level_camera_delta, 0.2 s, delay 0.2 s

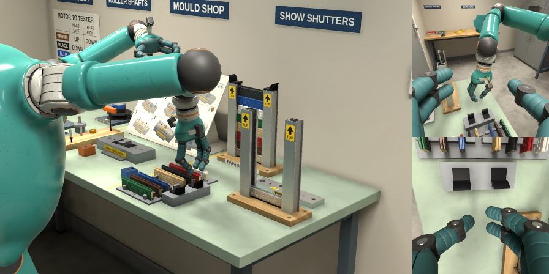R -31 545 1497, 11 99 12, 70 -16 70, 14, tips 0 -16 145, 12 15 146, -12 15 146. L -129 277 1698, 39 21 -90, -92 6 -39, 70, tips 0 44 146, 12 -43 147, -12 -43 147. Base. Camera 652, 0 29 96, 100 0 0

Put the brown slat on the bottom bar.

R412523553495500504501t500500500i500500500m500500500 L500500500500500500501t500501500i500499500m500499500 B500500500
